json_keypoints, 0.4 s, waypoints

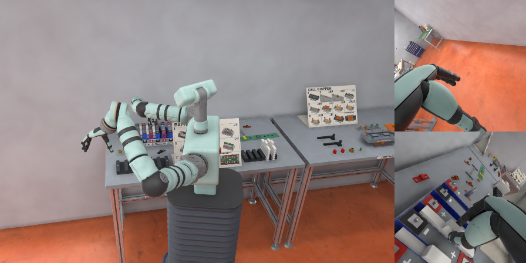R 352 -586 122, 0 0 -100, -98 -22 0, 2, tips 13 29 104, 13 51 105, 6 38 52. L 400 300 527, 1 0 -100, -100 0 -1, 81, tips 13 10 103, 18 -89 104, 3 -90 105. Base. Camera -23 1363 1287, 3 -85 -52, -100 -6 4
{"right": {"points": [352.6, -585.7, 241.9, 363.4, -583.1, 121.9, 341.6, -588.1, 121.9], "thumb": [12.7, 29.4, 104.3], "index": [13.0, 51.3, 105.2], "middle": [5.7, 37.5, 52.4]}, "left": {"points": [399.0, 299.9, 646.7, 349.3, 300.1, 526.5, 449.9, 299.9, 527.0], "thumb": [12.7, 10.3, 103.3], "index": [17.8, -89.0, 104.3], "middle": [3.4, -89.5, 105.2]}, "base": [0.0, 0.0, 0.000]}

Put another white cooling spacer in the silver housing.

{"right": {"points": [352.6, -585.9, 230.0, 362.5, -583.6, 110.0, 343.0, -588.0, 110.0], "thumb": [14.5, 41.6, 100.3], "index": [15.0, 39.3, 100.8], "middle": [5.7, 37.6, 52.3]}, "left": {"points": [398.9, 299.4, 646.9, 349.2, 299.7, 526.6, 449.8, 299.5, 527.1]}, "base": [0.0, 0.0, 0.001]}
